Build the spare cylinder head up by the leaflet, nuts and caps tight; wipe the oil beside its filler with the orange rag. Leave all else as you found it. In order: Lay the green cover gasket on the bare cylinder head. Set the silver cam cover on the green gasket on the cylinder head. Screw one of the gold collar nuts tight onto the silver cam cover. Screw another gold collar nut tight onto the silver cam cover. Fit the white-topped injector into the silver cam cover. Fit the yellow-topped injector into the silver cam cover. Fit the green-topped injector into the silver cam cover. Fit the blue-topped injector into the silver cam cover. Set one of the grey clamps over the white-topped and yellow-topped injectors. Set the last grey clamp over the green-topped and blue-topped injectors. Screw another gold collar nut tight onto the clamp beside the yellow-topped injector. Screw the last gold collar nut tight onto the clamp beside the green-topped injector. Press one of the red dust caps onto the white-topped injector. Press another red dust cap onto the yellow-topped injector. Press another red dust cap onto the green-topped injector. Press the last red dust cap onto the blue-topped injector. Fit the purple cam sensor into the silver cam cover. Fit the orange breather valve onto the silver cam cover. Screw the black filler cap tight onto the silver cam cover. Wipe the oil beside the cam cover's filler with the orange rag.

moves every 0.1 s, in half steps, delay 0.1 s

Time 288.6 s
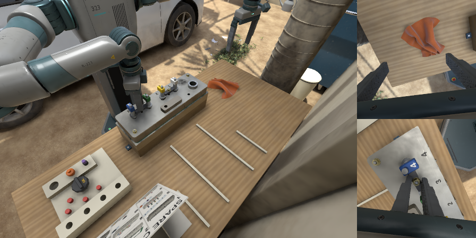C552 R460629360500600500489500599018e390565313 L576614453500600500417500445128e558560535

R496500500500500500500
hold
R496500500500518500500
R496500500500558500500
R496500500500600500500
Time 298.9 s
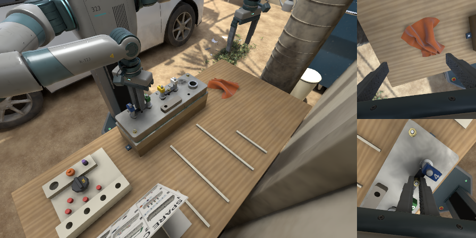C552 R460630360500600500408501540012e389558313 L576614453500600500417500445128e558560535

hold
hold
R498498502500500500510
R498498502500500500509
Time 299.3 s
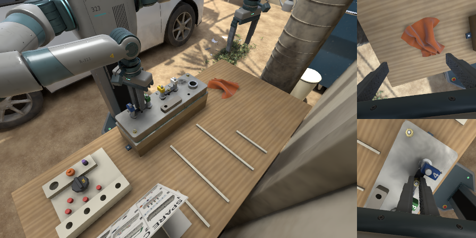C552 R460630360500600500409501541015e390557313 L576614453500600500417500445128e558560535

hold
hold
R496498500500484500500
R496498500500442500500
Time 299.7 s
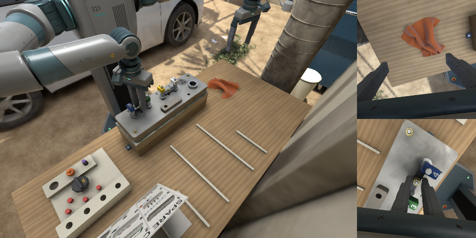C552 R460630360500600500408500540021e390557313 L576614453500600500417500445128e558560535

R496498500500400500500
R498500500500372500500
R498500500500362500500
R498500500500358500500e504508500
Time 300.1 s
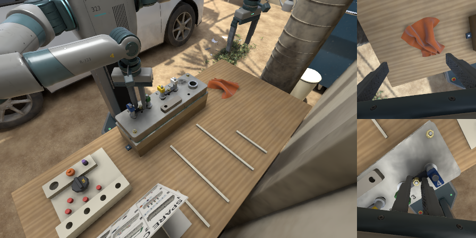C552 R460630360500600500402500480021e390559313 L576614453500600500417500445128e558560535

R496498500500356500500
R496498500500356500500
R496498500500356500500
R498498500500356500500e504508500
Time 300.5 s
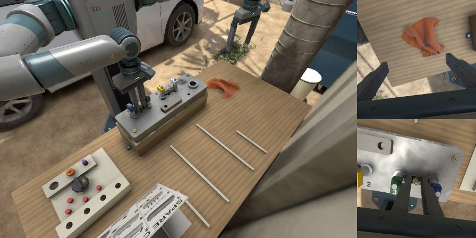C552 R460630360500600500447500415021e389561313 L576614453500600500417500445128e558560535

R498500500500356500500
R498500502500356500500
R498500502500358500500
R498498502500358500500e504506500
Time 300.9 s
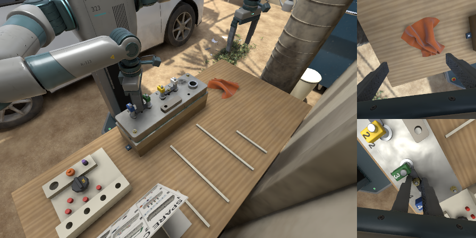C552 R460630360500600500524500403021e390562313 L576614453500600500417500445128e558560535

R496498500500356500500
R496498500500356500500
R496498500500356500500
R498498500500356500500e498504498
